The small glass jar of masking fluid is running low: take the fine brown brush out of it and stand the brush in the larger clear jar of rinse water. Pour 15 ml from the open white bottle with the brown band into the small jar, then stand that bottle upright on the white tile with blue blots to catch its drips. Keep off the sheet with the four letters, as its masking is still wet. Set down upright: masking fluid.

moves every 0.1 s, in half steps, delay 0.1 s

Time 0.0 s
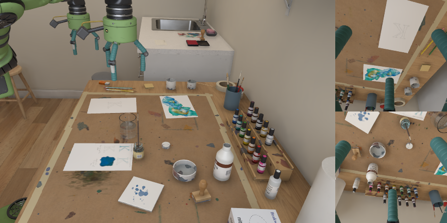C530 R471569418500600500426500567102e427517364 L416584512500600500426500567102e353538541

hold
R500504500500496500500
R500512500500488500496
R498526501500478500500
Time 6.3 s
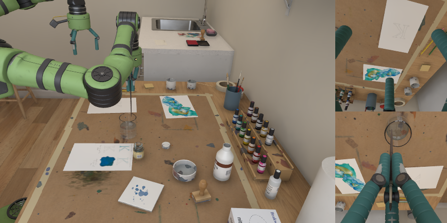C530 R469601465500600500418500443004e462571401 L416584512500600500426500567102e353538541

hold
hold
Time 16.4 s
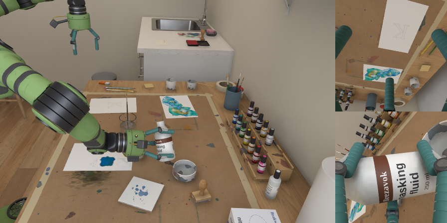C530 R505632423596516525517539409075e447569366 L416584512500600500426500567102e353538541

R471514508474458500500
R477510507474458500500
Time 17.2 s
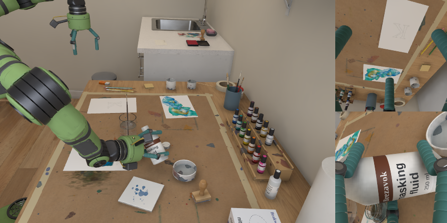C530 R497636426574531560560511421074e442559359 L416584512500600500426500567102e353538541

R490510502470470491500
R496510500466480481500
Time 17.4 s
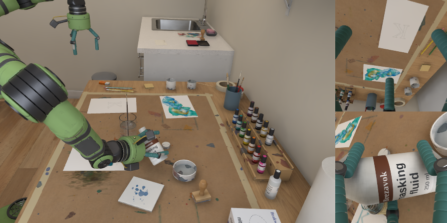C530 R496637426567535565568505427074e441557358 L416584512500600500426500567102e353538541

R501512497466490471500
R505512496467496468500
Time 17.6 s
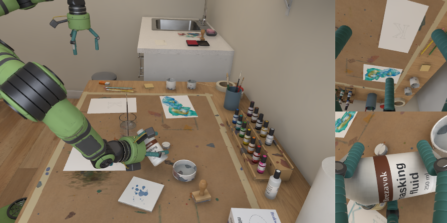C530 R496638426566538565572493431075e440556358 L416584512500600500426500567102e353538541

R503514497469498467500
R503512497473500470500
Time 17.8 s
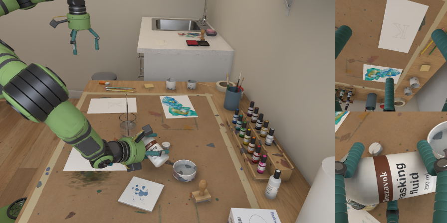C530 R496639426569537563572480433074e441557358 L416584512500600500426500567102e353538541

R501510497477500475500
R501508497483500481500
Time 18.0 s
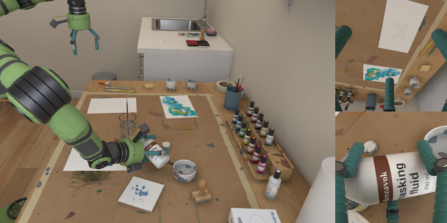C530 R497640425572536560570468436074e442558359 L416584512500600500426500567102e353538541

R501504497489500489500
hold
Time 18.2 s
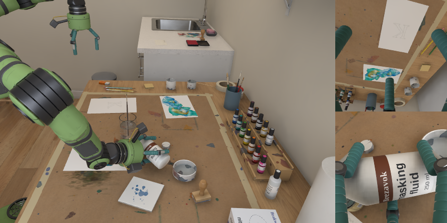C530 R497641425574535558568462437074e442559360 L416584512500600500426500567102e353538541

R500500500
hold
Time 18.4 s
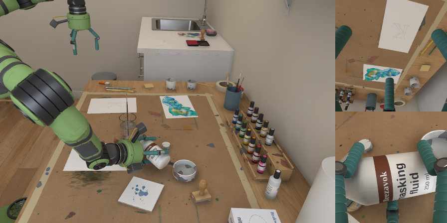C530 R497641425574535558567460438074e443560360 L416584512500600500426500567102e353538541

hold
hold
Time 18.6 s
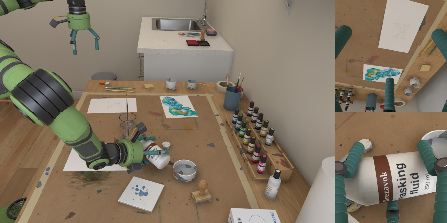C530 R497641425574535557567460438074e443560360 L416584512500600500426500567102e353538541

hold
hold
